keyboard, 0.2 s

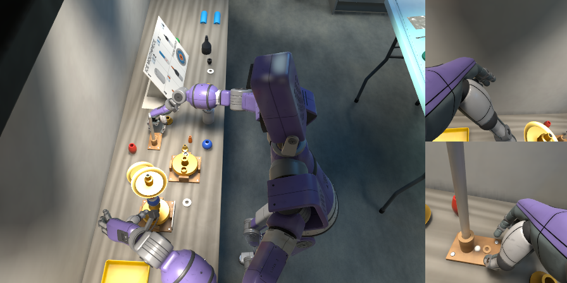R -242 1475 1148, -9 91 -41, -98 0 22, 23, tips 15 20 124, 15 73 126, 6 44 75, -10 41 66. L -236 1047 503, -4 64 76, 100 0 5, 96, tips 15 12 123, 21 -106 124, 4 -106 125, -13 -107 122. Base. Camera 1522, 1 81 59, 100 -2 0

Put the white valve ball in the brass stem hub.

R> a3 f11 s12 x7 thumb 0 2 0 index 0 -3 0
